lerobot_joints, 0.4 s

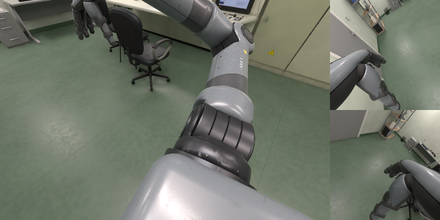R joints 12 94 27 120 92 -90 35, 480 -370 399, 0 0 -100, 100 0 0, 96, tips 17 -13 122, 29 106 123, 6 107 125, -18 107 121. L joints 97 59 -58 85 -102 89 -134, 600 85 391, 0 0 -100, -100 0 0, 96, tips 17 13 122, 29 -106 123, 6 -107 125, -18 -107 121. Torso joints 569. Base. Head -62 47. Camera 87 -70 563, 32 -60 -74, -88 -47 0
{"right_j1.pos": 11.7, "right_j2.pos": 94.4, "right_j3.pos": 26.7, "right_j4.pos": 120.3, "right_j5.pos": 92.4, "right_j6.pos": -89.6, "right_j7.pos": 35.2, "right_grip.pos": 100, "right_thumb_x.pos": 16.8, "right_thumb_y.pos": -12.7, "right_thumb_z.pos": 121.9, "right_index_x.pos": 29.1, "right_index_y.pos": 106.0, "right_index_z.pos": 123.5, "right_middle_x.pos": 5.6, "right_middle_y.pos": 107.0, "right_middle_z.pos": 124.6, "right_ring_x.pos": -18.0, "right_ring_y.pos": 106.8, "right_ring_z.pos": 121.1, "left_j1.pos": 97.0, "left_j2.pos": 59.3, "left_j3.pos": -58.4, "left_j4.pos": 84.9, "left_j5.pos": -102.3, "left_j6.pos": 88.8, "left_j7.pos": -133.9, "left_grip.pos": 100, "left_thumb_x.pos": 16.8, "left_thumb_y.pos": 12.6, "left_thumb_z.pos": 122.0, "left_index_x.pos": 29.1, "left_index_y.pos": -106.0, "left_index_z.pos": 123.5, "left_middle_x.pos": 5.6, "left_middle_y.pos": -106.9, "left_middle_z.pos": 124.6, "left_ring_x.pos": -18.0, "left_ring_y.pos": -107.0, "left_ring_z.pos": 121.0, "t1.pos": 569.0, "forward.pos": 0.0, "left.pos": 0.0, "turn_left.pos": 0.0, "pan.pos": -61.9, "tilt.pos": 47.5}

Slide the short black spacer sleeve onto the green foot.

{"right_j1.pos": 11.8, "right_j2.pos": 94.6, "right_j3.pos": 26.5, "right_j4.pos": 120.3, "right_j5.pos": 92.5, "right_j6.pos": -89.5, "right_j7.pos": 35.2, "right_grip.pos": 100, "right_thumb_x.pos": 16.8, "right_thumb_y.pos": -12.7, "right_thumb_z.pos": 121.9, "right_index_x.pos": 29.1, "right_index_y.pos": 105.9, "right_index_z.pos": 123.5, "right_middle_x.pos": 5.6, "right_middle_y.pos": 107.0, "right_middle_z.pos": 124.6, "right_ring_x.pos": -18.0, "right_ring_y.pos": 106.8, "right_ring_z.pos": 121.1, "left_j1.pos": 96.9, "left_j2.pos": 59.5, "left_j3.pos": -58.3, "left_j4.pos": 85.2, "left_j5.pos": -102.3, "left_j6.pos": 88.8, "left_j7.pos": -133.8, "left_grip.pos": 100, "left_thumb_x.pos": 16.8, "left_thumb_y.pos": 12.6, "left_thumb_z.pos": 122.0, "left_index_x.pos": 29.1, "left_index_y.pos": -106.0, "left_index_z.pos": 123.5, "left_middle_x.pos": 5.6, "left_middle_y.pos": -106.9, "left_middle_z.pos": 124.6, "left_ring_x.pos": -18.0, "left_ring_y.pos": -107.0, "left_ring_z.pos": 121.0, "t1.pos": 569.0, "forward.pos": 7.1, "left.pos": 0.7, "turn_left.pos": 13.1, "pan.pos": -61.9, "tilt.pos": 47.5}
